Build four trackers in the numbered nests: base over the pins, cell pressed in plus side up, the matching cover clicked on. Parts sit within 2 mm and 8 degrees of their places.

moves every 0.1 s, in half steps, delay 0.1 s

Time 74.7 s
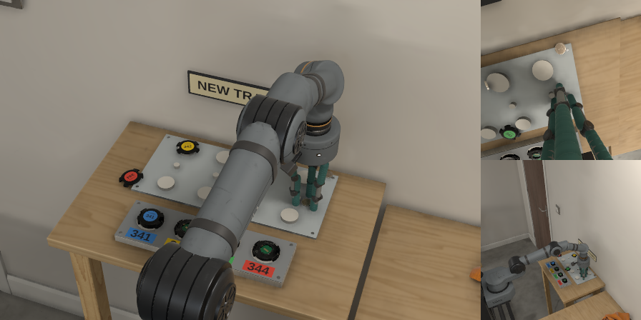C543 R536770511500600501599500514027e512680460

hold
hold
hold
hold
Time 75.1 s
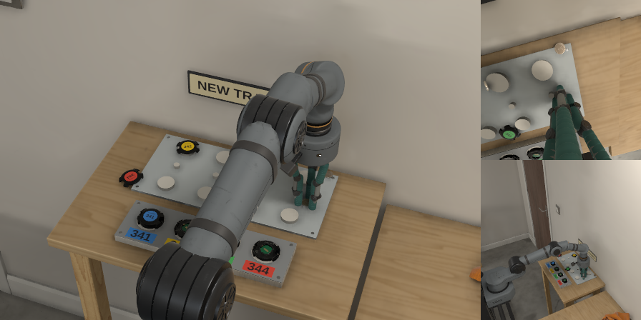C543 R537770511501600501599499514019e512679460

R498502501500500500490
R498494501
R498478501
R494462492
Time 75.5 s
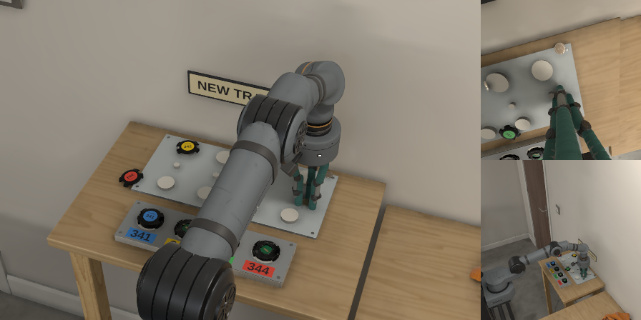C543 R536770511500600501599499514019e512679460

R482452471
R468458447
R454476427
R445492414
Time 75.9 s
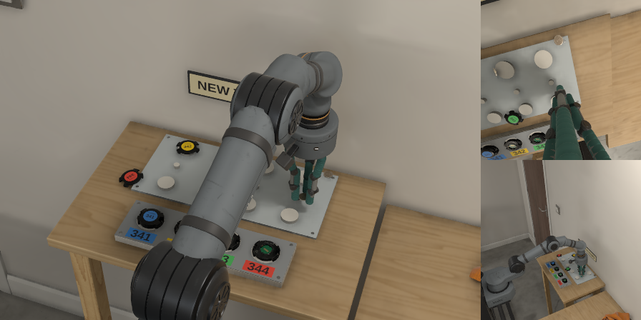C543 R533761506501600502599499514018e508664456

R442498409
R444502412
R448504417e460458467
R457510430
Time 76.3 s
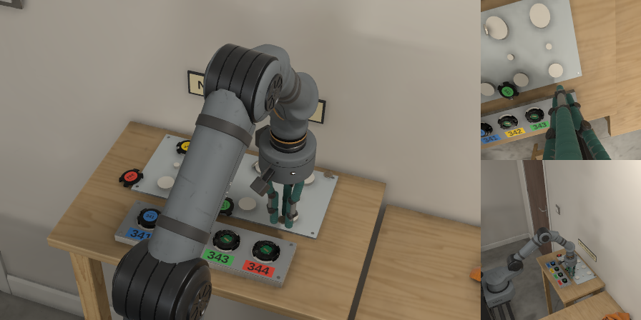C543 R521760488501600502599499514018e500648447

R470518453
R485518474
R496510491
hold
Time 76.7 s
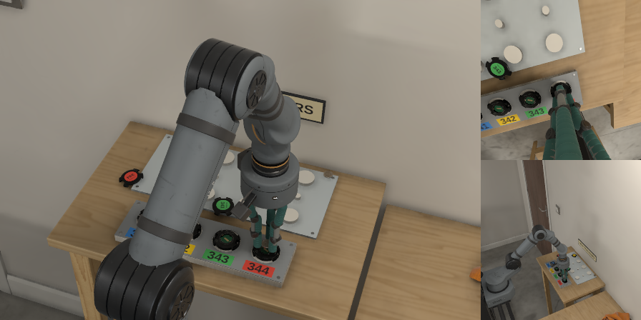C543 R514763477501600501599499514018e495644444

hold
R501506502
R502512503
R501512502
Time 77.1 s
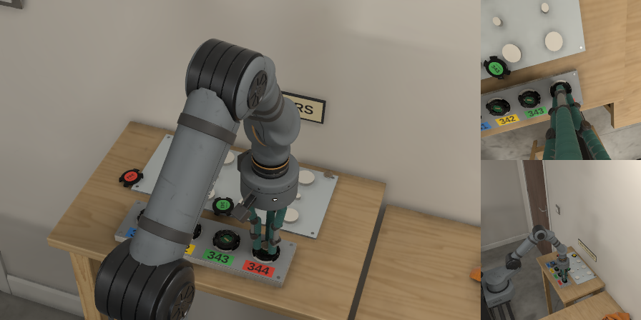C543 R514764476501600501599499514018e495644444

R500510500
hold
hold
R500502500499500498500
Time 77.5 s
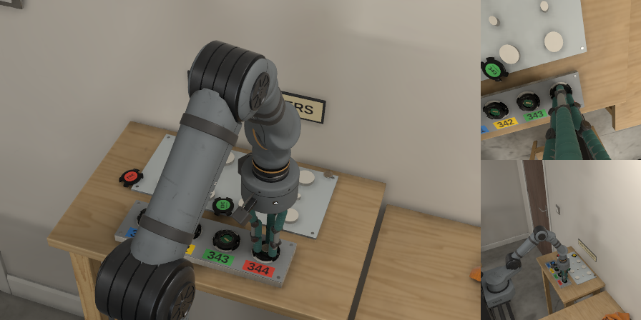C543 R515766477501600501599499514018e496646445

hold
hold
R500502500500500500510
R500502500500500500508
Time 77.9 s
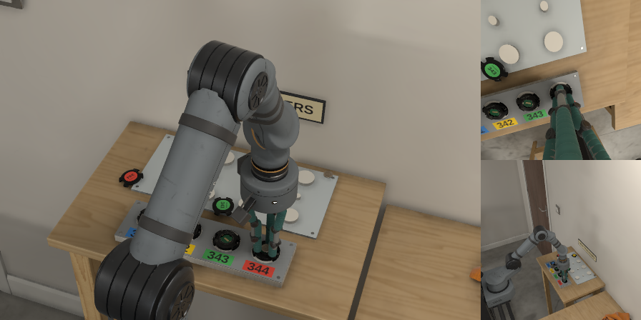C543 R515766477501600500599499514019e496646445

hold
hold
hold
R500498500499498503500
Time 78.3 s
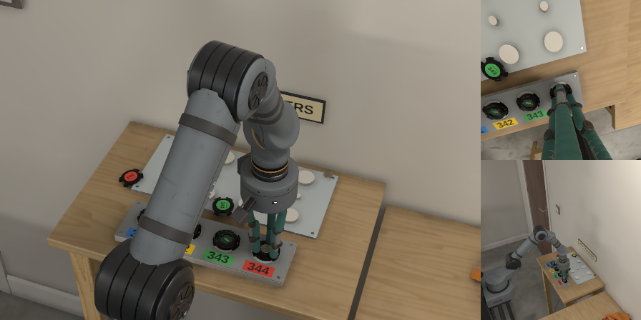C543 R515766477501600500599499514026e496646445

R500496500
R501496502
hold
hold
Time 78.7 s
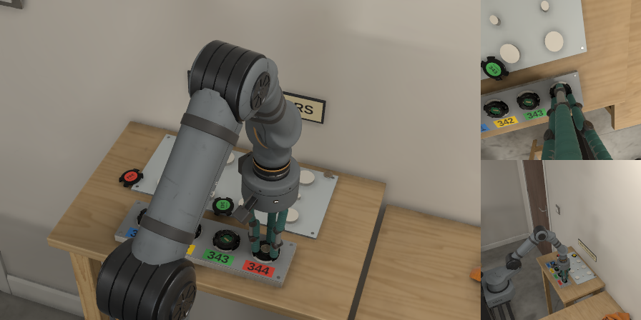C543 R515765477500600500599500515027e496645445

hold
R500500500500500500473
hold
hold
hold
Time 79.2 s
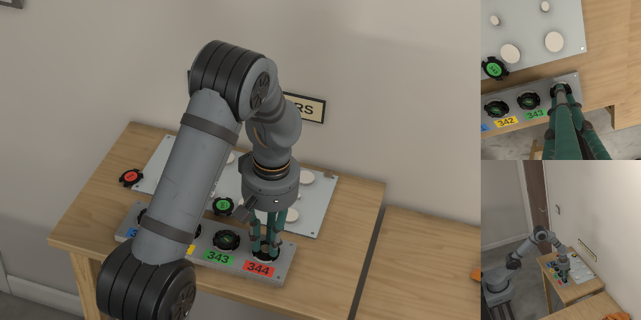C543 R515765477500600500599500515017e496645445

hold
hold
R500506500
R500510500
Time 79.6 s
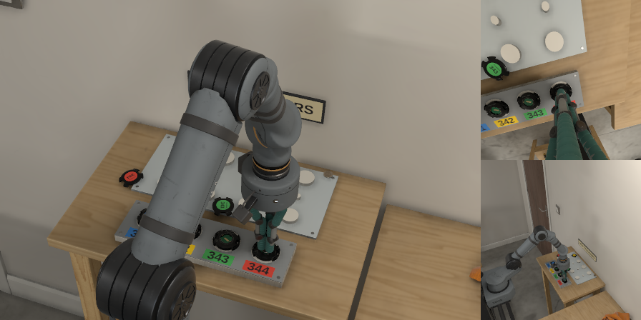C543 R515765477500600500599500515002e496646445

R500514500
R500514500
R500516500
R500520500
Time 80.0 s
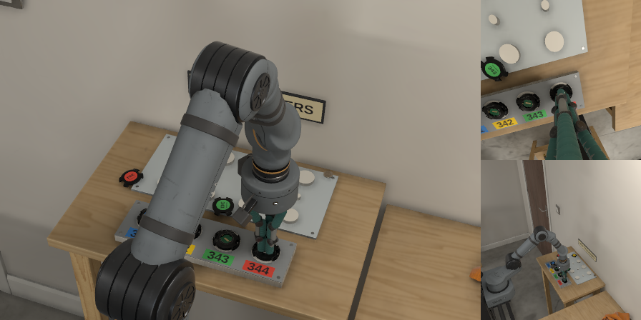C543 R515766477500600501599500515002e496646445

R500524500
R500528500
hold
R500530500
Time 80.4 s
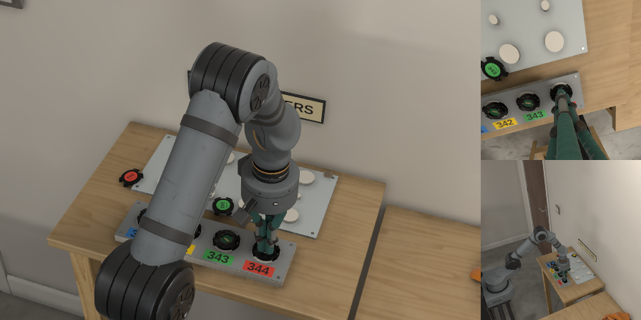C543 R515766477500600501599500515002e497647446

hold
hold
R501498504
R501494502
R500494500
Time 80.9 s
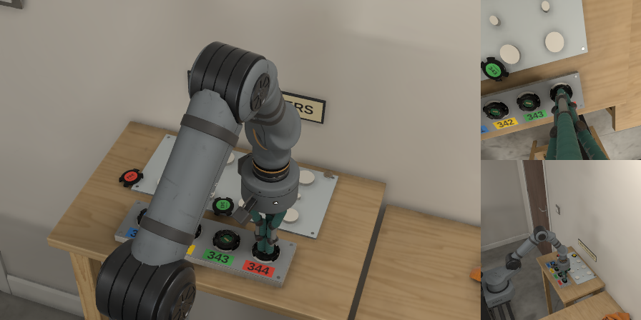C543 R515766478500600500599500515002e496646445

hold
R499496498
hold
hold
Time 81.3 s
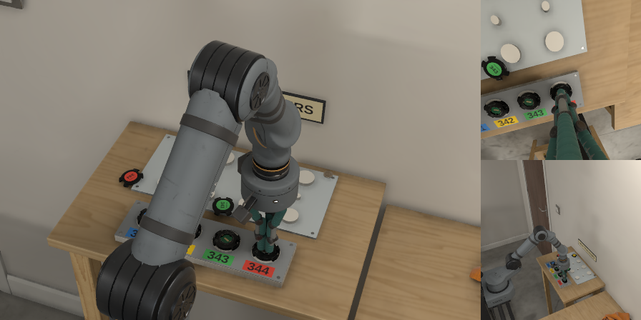C543 R514765477500600500599500515002e496646445

hold
R490490507500504500540
R475482517502510499540
R452484536502520496540
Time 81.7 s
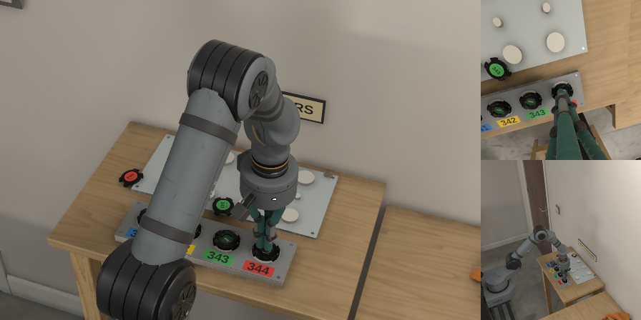C543 R512763479500600501599500511008e494645445

R432494549502530496540
R417498560502534496540
R412500563502536496533
R412500566505538497500
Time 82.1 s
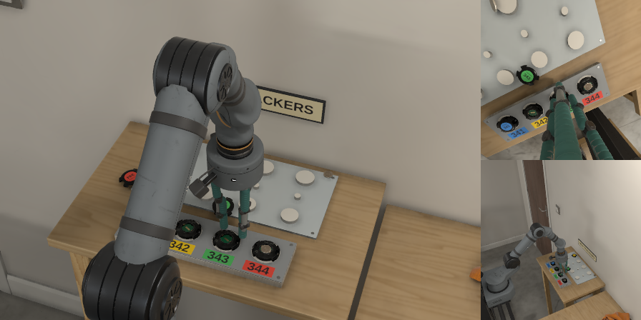C543 R498762489503600502599497490038e484646448

R411502564507538495500
R411502564507538495500
R412500566508538497500
R415500566508538497500
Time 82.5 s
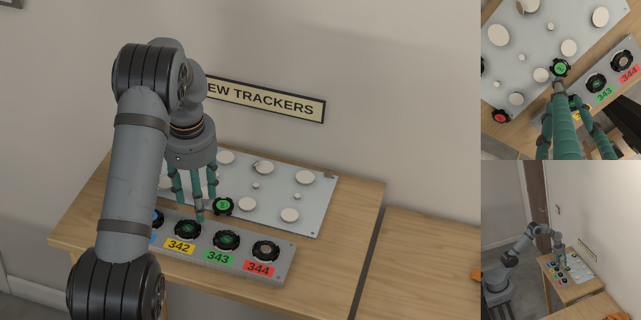C543 R479762503507600504593495462057e469652454

R412500566508538497500
R412502566508538497500
R412502566509536499500
R418504564509534499500
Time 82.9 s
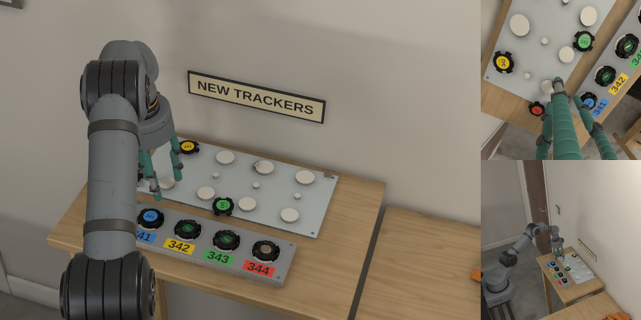C543 R460762517510599506578496437057e455662459

R426510558509532499500
R449522542507524500500
R471530525506516501500
R489522512
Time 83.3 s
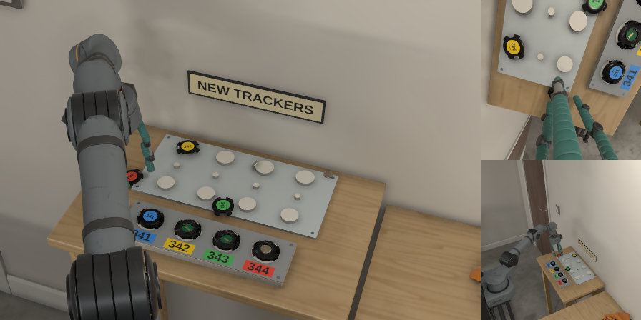C543 R446766527513599507563498422057e447680464

R495508506503502501500
hold
hold
R501500502
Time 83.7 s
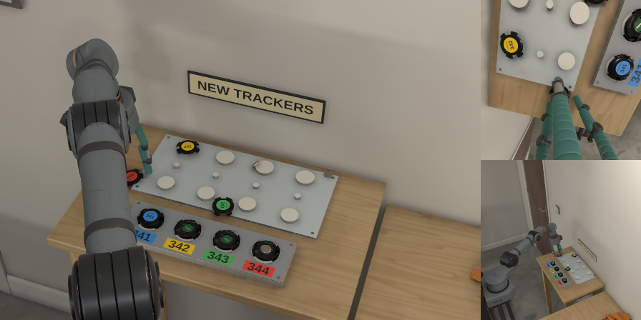C543 R445768528513599509561499421057e446685465

hold
hold
R502500503
hold
hold
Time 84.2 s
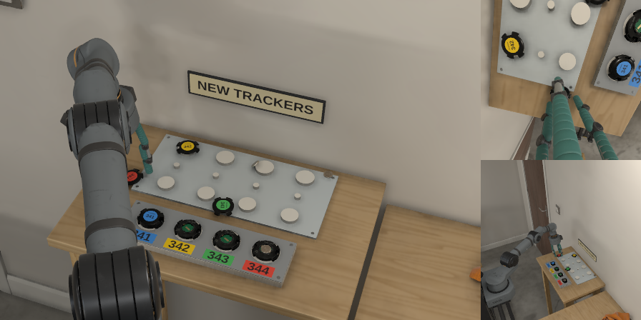C543 R445768529513599509561499421057e446686465

hold
R499506498500498507500
R499512498501498512500
R500512500
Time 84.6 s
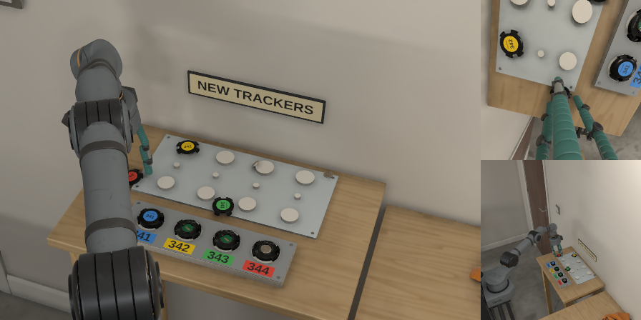C543 R445769529510599509562501421057e447685465

R497510499
hold
R500502500
hold
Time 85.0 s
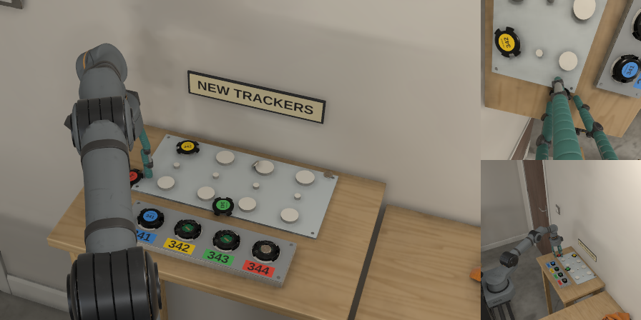C543 R445770529508599509562502421057e448684465

hold
R500500500500500500489
hold
hold
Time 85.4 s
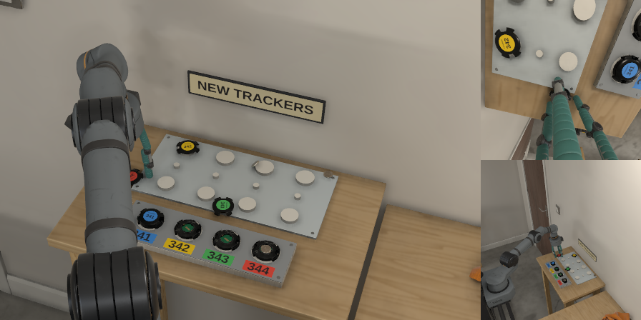C543 R445770529508599509562502421054e448684465

hold
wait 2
R500492500500500500496
R500476500
R510460493498490501500
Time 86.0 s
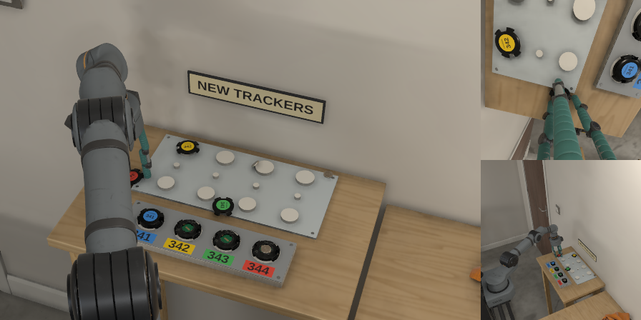C543 R445770529508599509562503421049e448683465

R527452479494470499500
R547460465492454498500
R563476454490444500500
R573492447488440501500
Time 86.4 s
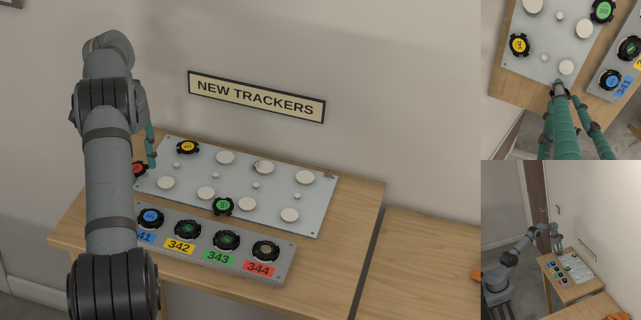C543 R450761525507599508576500435049e451671463

R575498446490438500500
R575500446490438500500
R573500444489438502500
R573500444489438502500
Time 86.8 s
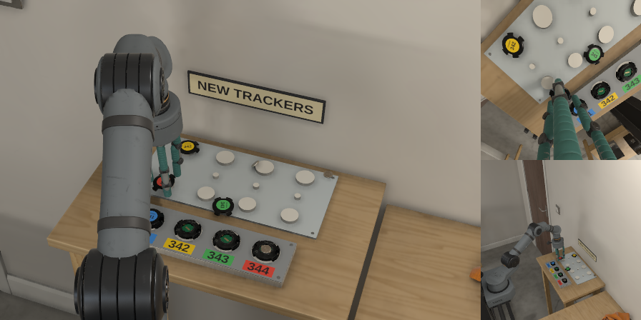C543 R468760512504600503598497482049e465656458

R575500446492438503500
R572500446492438503500
R572500446491438504500
R573500447491436504500
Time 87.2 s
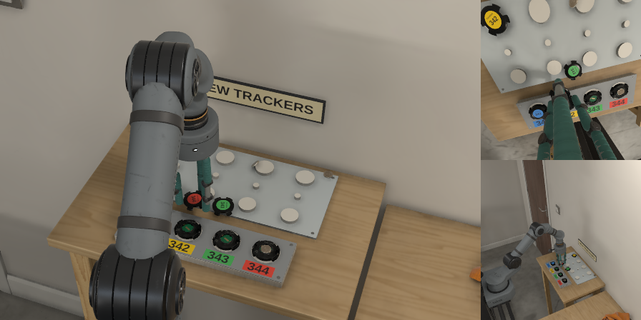C543 R484760500501600499596499529049e478650454

R573500447493436505500
R573500447495438506500
R572500446493438507500
R571500448495440506500
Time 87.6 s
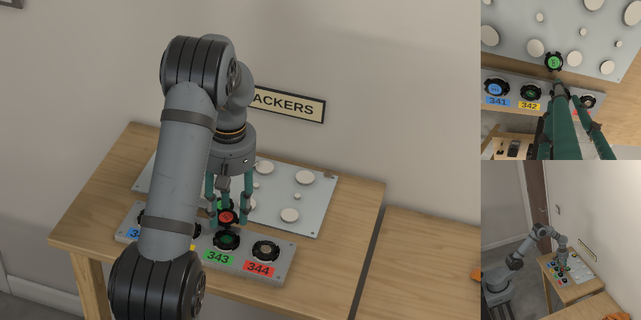C543 R500760488499600495572504569049e491646450

R568504451495442506500
R555508460496450508500
R537516472496464505500
R521516485498480501500
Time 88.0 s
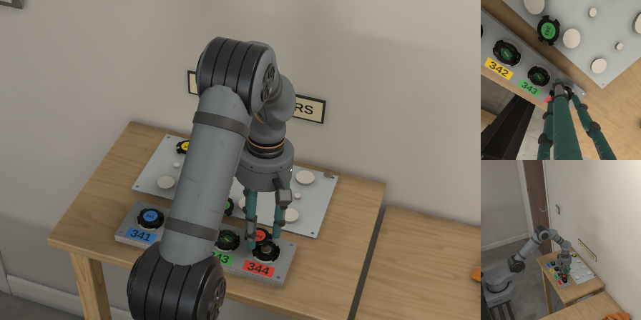C543 R512761480497600491542509590049e499646448

R507508495500492500500
hold
R500500500
hold
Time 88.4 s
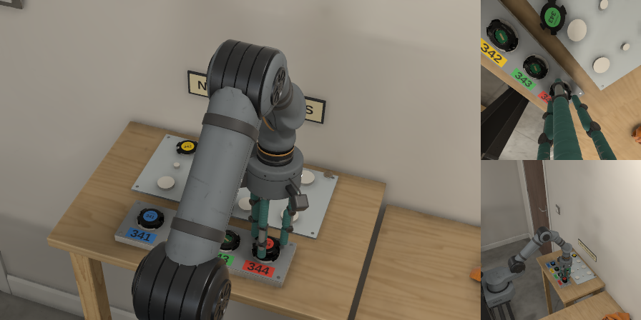C543 R515763478497599490534510594049e502647448

hold
hold
R499500498
hold
hold
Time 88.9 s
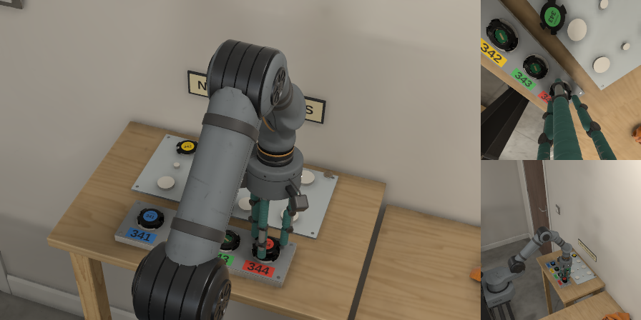C543 R515763477497599490534510594049e502647448

hold
R499506503503498501500
R499512503504496499500
R500514500
R499512498
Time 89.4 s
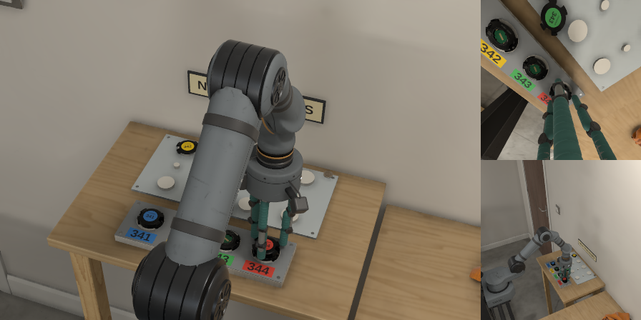C543 R515765478497600492532508594049e502647448

R500508500
hold
hold
R500500500500500500510
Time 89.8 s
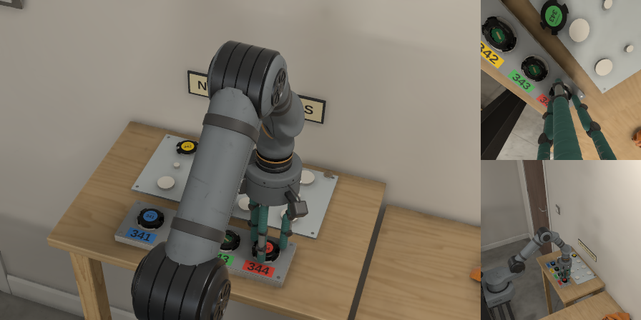C543 R514766478497600492532508594049e502648448

R500500500500500500508
hold
hold
hold
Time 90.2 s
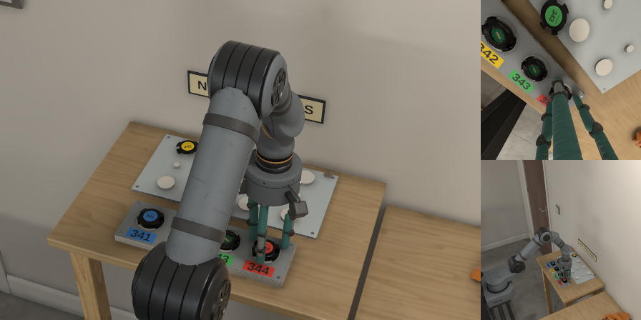C543 R514766478497600492532508594057e502648448

R501492502
R500484500
R499488496508500497500
R498498494515500494500
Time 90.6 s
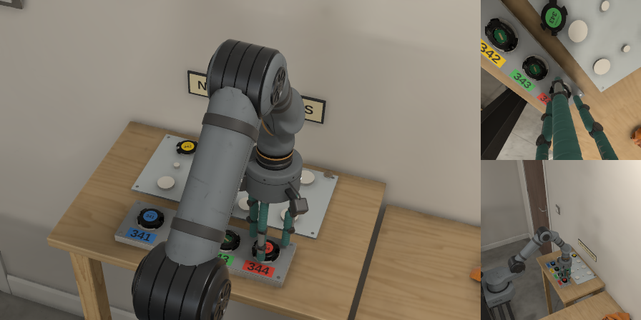C543 R515764478498600493532507594057e502647447

R498500494512500496500
R499500498
hold
hold
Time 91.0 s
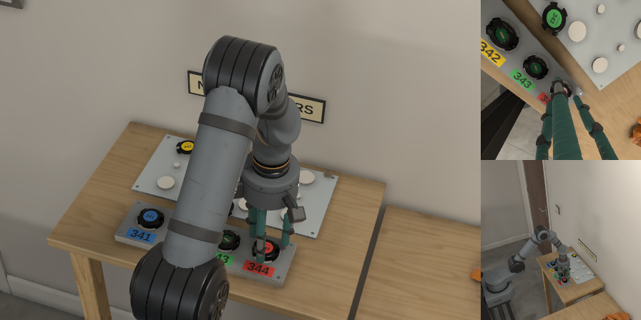C543 R514764477500600500532500595057e501643444

R500500500500500500460
R499500498500500500460
R500500500500500500460
R500500500500500500460
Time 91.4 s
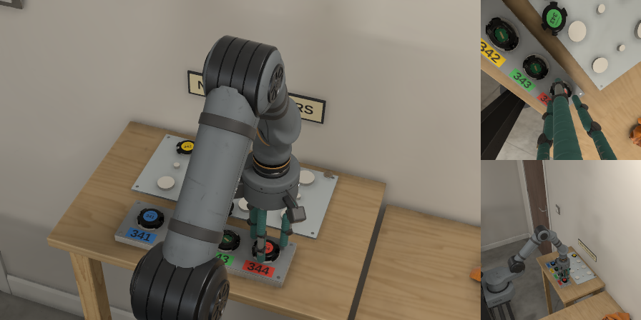C543 R514764477500600500532500595043e501643445

R500500500500500500460
R500500500500500500465
R500500500
hold
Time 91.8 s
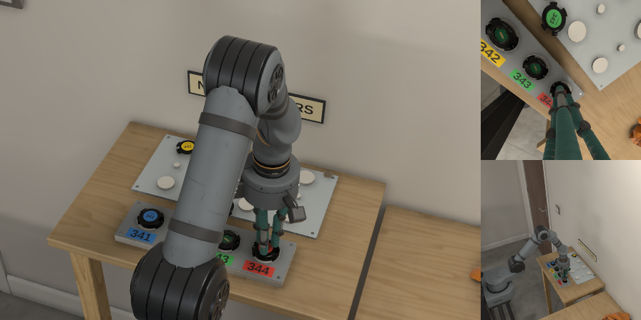C543 R514764477500600500532500595008e501643445

hold
R500502500
R500508500
R500512500
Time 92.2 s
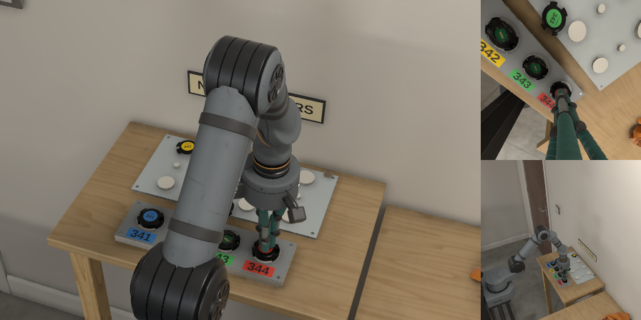C543 R514765477500600500532500595002e501644445

R500514500
R500516500
R500520500
R500524500
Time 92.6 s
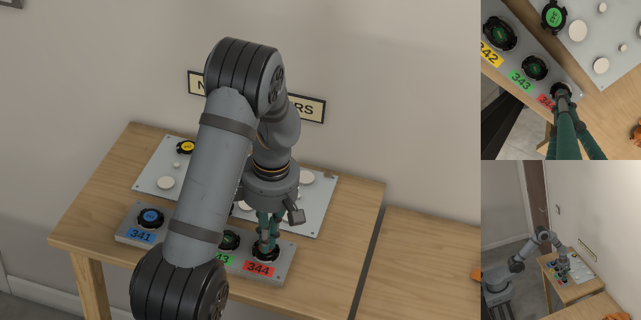C543 R514765477500600501532499595002e501644446

R500524500
R500526500
R500528500
hold
R500530500
hold
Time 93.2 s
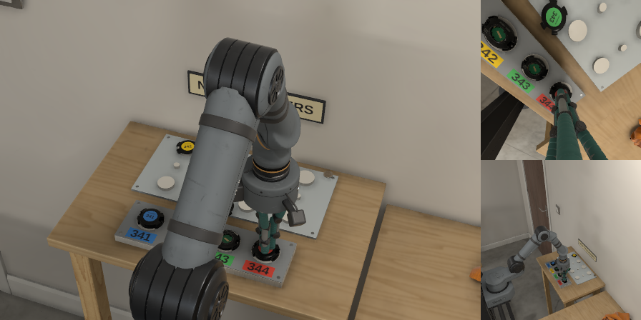C543 R514766477500600501532499595002e501645446

hold
R499498503
R498492501
R500492500
hold
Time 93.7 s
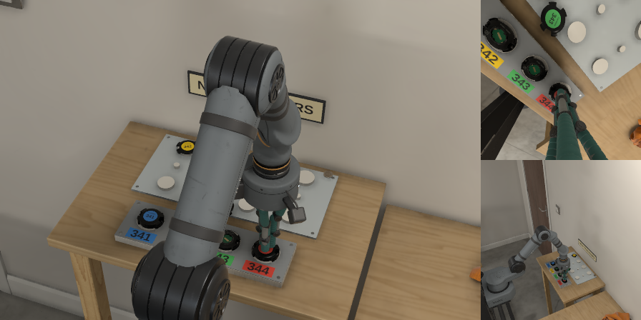C543 R514765477500600500532500595002e501644445

hold
hold
hold
hold
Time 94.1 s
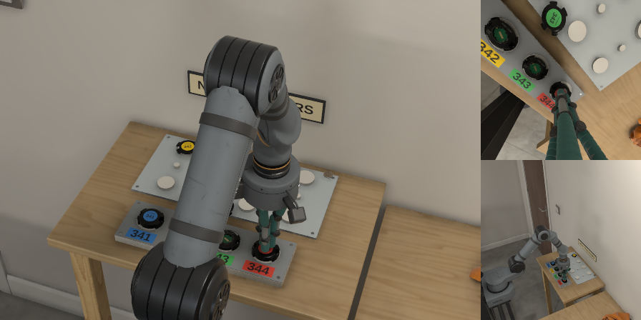C543 R514764477500600500532500595002e501643445

R501482504502502499528
R501470516502506496500
R502472549506514491500
R504484583510524486500
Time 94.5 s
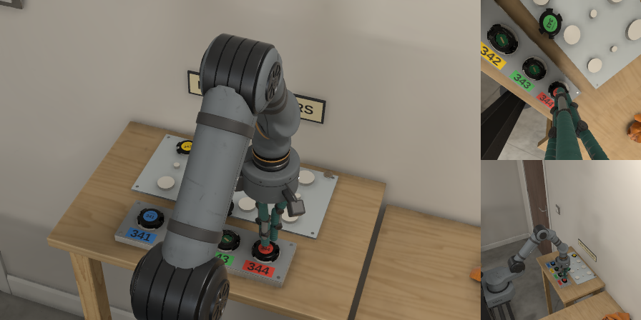C543 R515759482503600502537497593016e498642444

R504494604513530484500
R505498613516532481500
R506500615521532481500
R506500615522532482500
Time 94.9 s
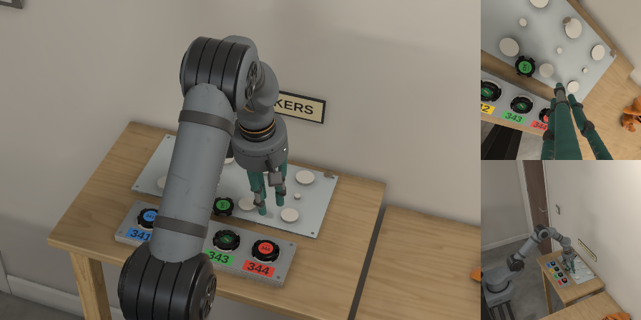C543 R516759505517598511556481581030e491650453

R507500616524532481500
R507500616525532483500
R507502612526530485500
R507504605524526486500
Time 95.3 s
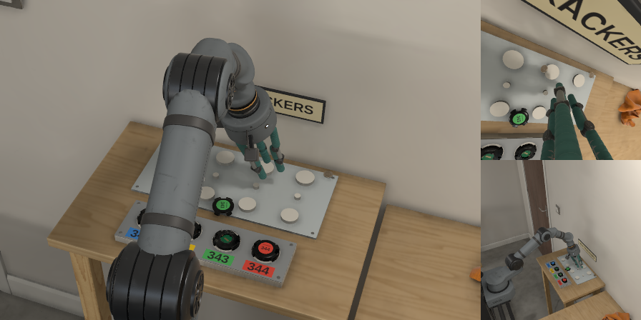C543 R517758526530593519569465563030e485660460

R506512579519520489500
R504518551514514493500
R503514525
hold
